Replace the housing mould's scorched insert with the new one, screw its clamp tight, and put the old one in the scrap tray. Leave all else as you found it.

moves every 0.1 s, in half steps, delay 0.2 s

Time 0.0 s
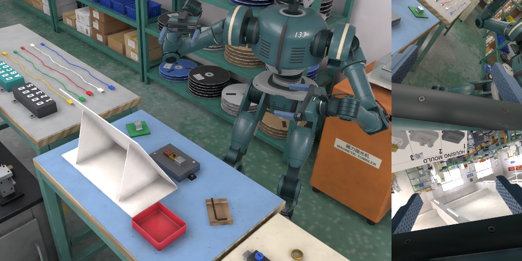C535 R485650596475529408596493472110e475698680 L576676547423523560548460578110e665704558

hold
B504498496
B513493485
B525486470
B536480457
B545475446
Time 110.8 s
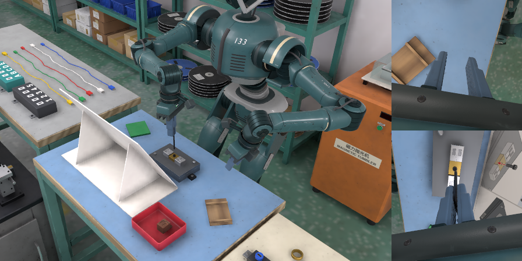C535 R483706536507598483469486406004e448669616 L532712506472592528570500572030e618669513

R492470526437418478500 L431456565514486515500
R493468528437418478500 L431456566516486516500
R490468531438420479500 L428456567517486514500
R491470532440422480500 L428454567517486514500
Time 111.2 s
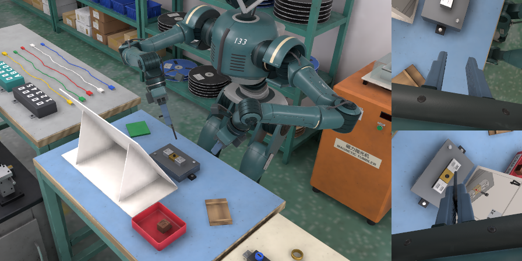C535 R481699542541579454520443420004e438682637 L518703519461586533563499578030e612670510

R492474527449434485500 L428454567516486516500e457500487
R494480522460450489500 L428456567514486515500
R498490512478472494500 L428462567514486515500
R500498504 L429474565514488512500
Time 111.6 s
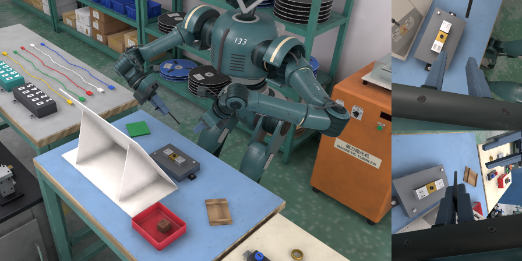C535 R479693548573553457542415467004e439692641 L503693534448576539555495584030e602671507

L436502553509492508500
R500500500500500500500 L445528540504496505500
L462534527503498504500
L477526517
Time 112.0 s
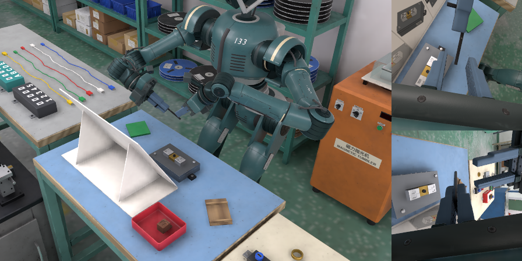C535 R479692549577549460543413475004e439692641 L488690547440569541549491587030e590674506

L489516508
hold
hold
hold
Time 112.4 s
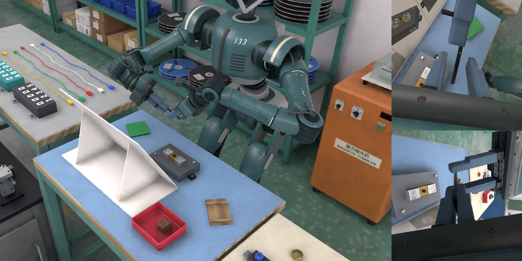C535 R479692549578549460543413476004e439692641 L484695550439568541549491587030e587676506

L500500500500500500470
hold
hold
hold
hold
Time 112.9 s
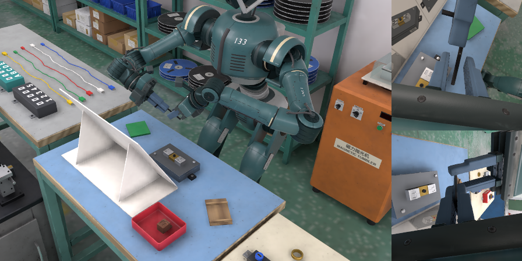C535 R479692549578549460543413475004e439692641 L484695550439568541548491587014e587676506

hold
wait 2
R502500501500500500525
hold
hold
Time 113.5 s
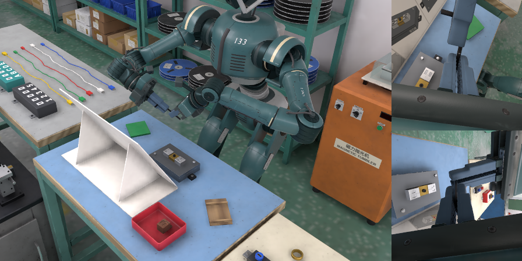C535 R479692549577549460543413475004e439692641 L484695551439568541549491587004e587676506

hold
hold
hold
R490494506
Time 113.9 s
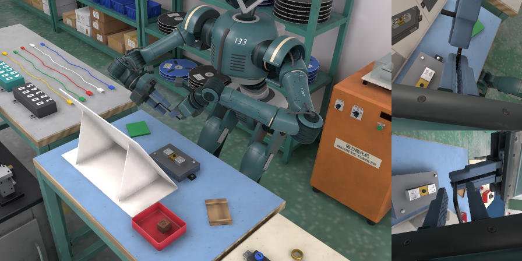C535 R479692549577549460543413475029e439692641 L484695550439568541548491587004e587676506

R473484512
R457472528500504500500
R447464548500508500500
R455468569500520500500e480498581 L504502493500494496500
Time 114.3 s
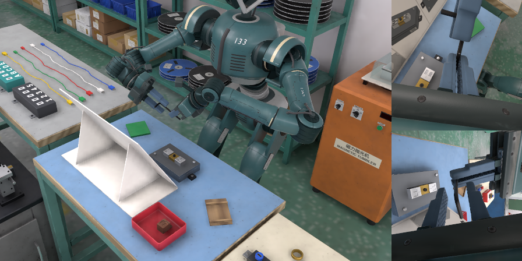C535 R475690551577549460543413475029e438691644 L484695550439568541549491587004e587676506

R478480584500532500500 L510506478503482490500
R495490594500538500500 L518514460507468483500
R503492596501540498500 L529520445509456475500
R504494594501540498500 L533524434511448472500
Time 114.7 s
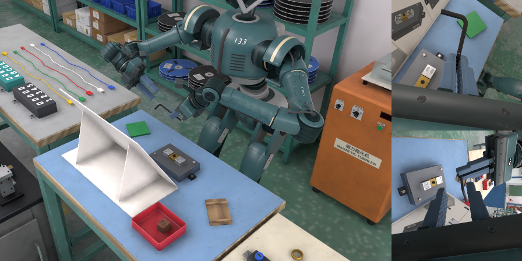C535 R468684567568549446538413468029e435691668 L485696547439570537540487591004e590675506

R504496594500540500500 L534524432512446470500
R503496584500536500500 L536524433510446469500
R502496565501528498500 L536522433509446471500
R502498542501518498500 L536524431510442474500e513486501
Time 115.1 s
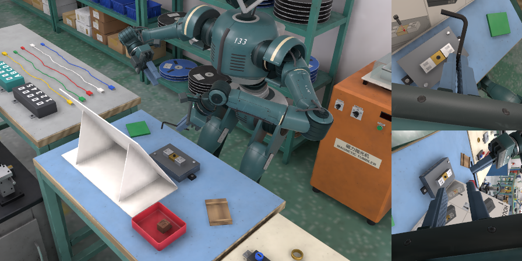C535 R469683588549549428526413458029e440681701 L492701533444580521499474597004e595672506

R502500517 L536524431509442475500e512482500
L536524431506442478500e509488500
L535524430505440480500
R500500500 L536522433503438483500
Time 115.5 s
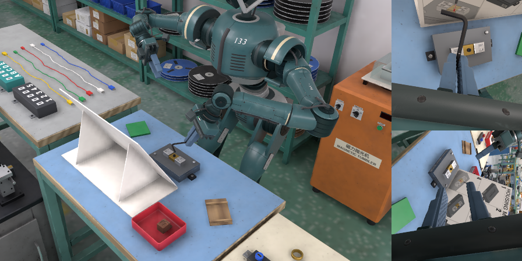C535 R469682596541549423521413455029e444672711 L499706518455589505454472584004e598669506

L537522434501438487500
L538522432498438487500
L537522434497438489500
L536520433496438491500
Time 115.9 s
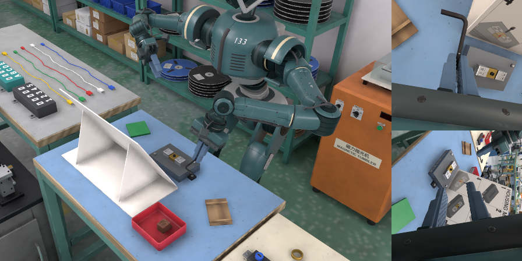C535 R469682596541549423520413455029e444672711 L507711503468594489418478553004e599669507

L537520434494438490500
L537530438494442490500
L533546445495448493500
L524558461496462495500
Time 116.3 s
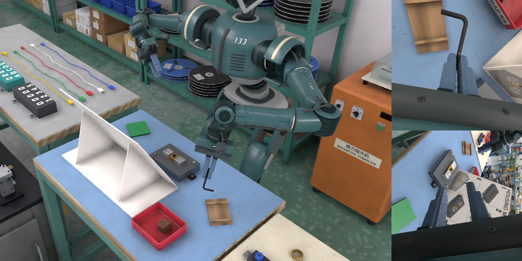C535 R469682596541549423521413455029e444672711 L515716488484595474401486510004e598670507

L513558482497482496500
L502542497
L499520502
hold
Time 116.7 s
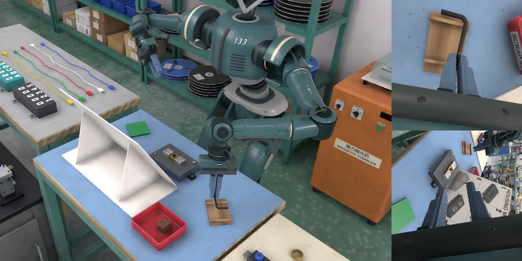C535 R469682595541549423521413455029e444672711 L519728481494595470401490488004e597674507

hold
hold
L498514499e498498499
L497528501500498500500
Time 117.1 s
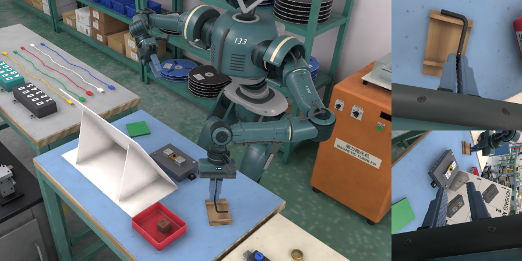C535 R469682596541549423521413455029e444672711 L519729481494595470401489488004e597674507

L497532501
L499528502
L500520500
L500512500
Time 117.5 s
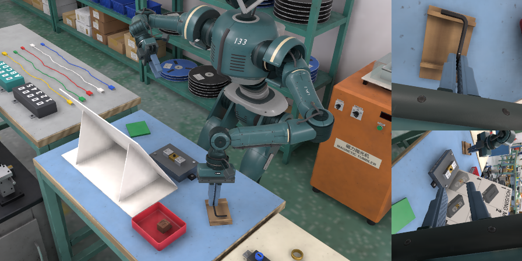C535 R469682596541549423521413455029e444673711 L518736481494595470401489487004e596676507

L500506500
hold
hold
L500500500500500500510
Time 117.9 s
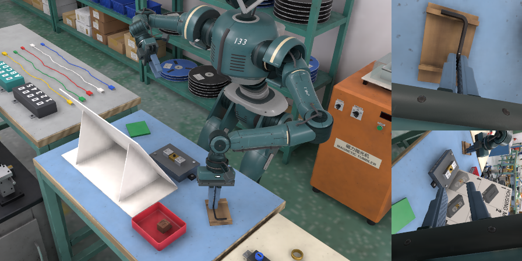C535 R469682596541549423521413455029e444673711 L518737481494595470401489487004e596676507

L500500500500500500508
hold
hold
hold
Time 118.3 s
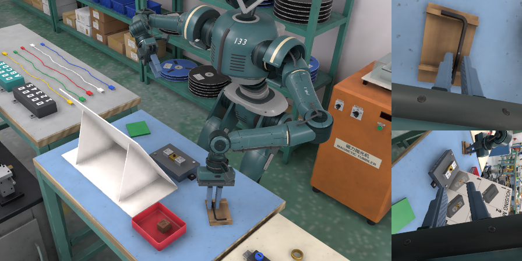C535 R469682596541549423521413455029e444673711 L518737481494595470401489487012e596676507

hold
L500480500500500500532
L501458503
L502436508
L503424515
L503420523
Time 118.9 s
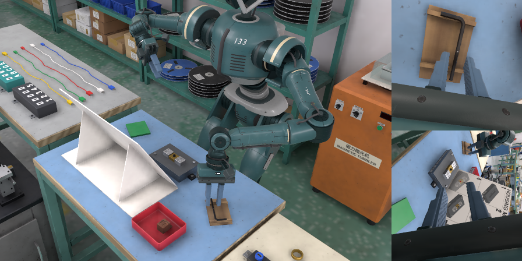C535 R469682596541549423521413455029e444673711 L519731482494595470401489487032e597674507

L503422527
L504436525
L504454518
L501476510
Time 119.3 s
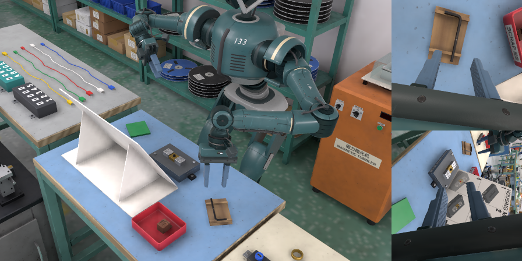C535 R469682596541549423521413455029e444673711 L519714487493595470401489487044e598669506

hold
hold
hold
hold
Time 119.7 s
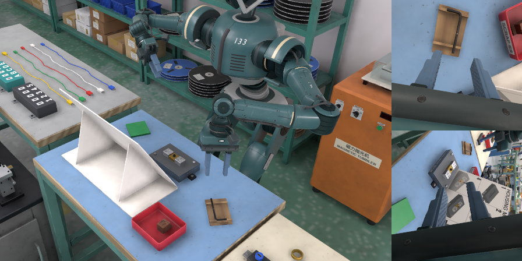C535 R469682596541549423521413455029e444673711 L520710489494595470401489487044e598668506

L500500500
hold
hold
hold
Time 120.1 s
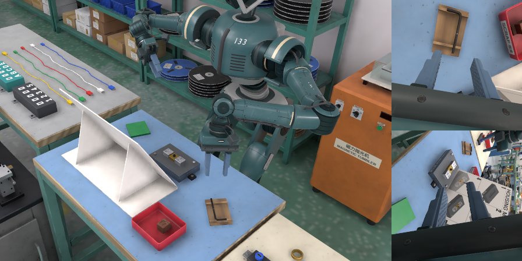C535 R469682596541549423521413455029e444673711 L520710489494595470401490487044e598668506

hold
hold
hold
hold
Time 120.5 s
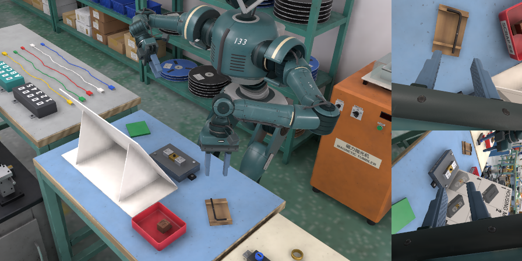C535 R469682596541549423521413455029e444673711 L520710489494595470401490487044e598668506

done
